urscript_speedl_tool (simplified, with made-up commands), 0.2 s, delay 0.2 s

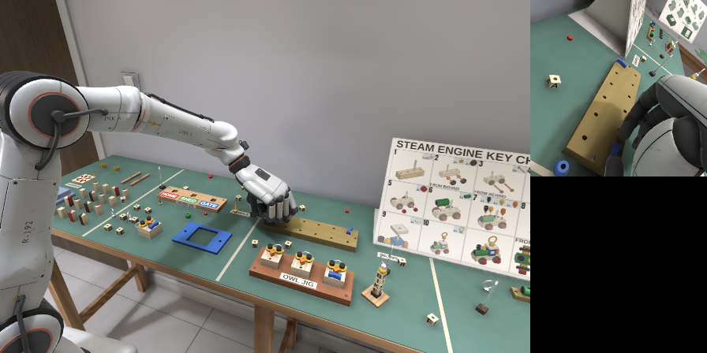R 31 504 688, 7 100 -3, 93 -7 -37, 15, tips 25 41 154, 24 92 157, 9 61 105, -14 57 94, -30 55 85. Camera 530, 1 45 89, 100 -2 0

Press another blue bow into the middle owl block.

speedl(in_tool([0.000, 0.002, 0.009, 0.00, 0.00, 0.00]), a=5)
rq_move(228)
set_thumb([0.000, 0.000, 0.000])
set_index([0.000, 0.000, 0.000])
set_middle([0.000, 0.000, 0.000])
set_ring([0.000, 0.000, 0.000])
set_little([0.000, 0.000, 0.000])
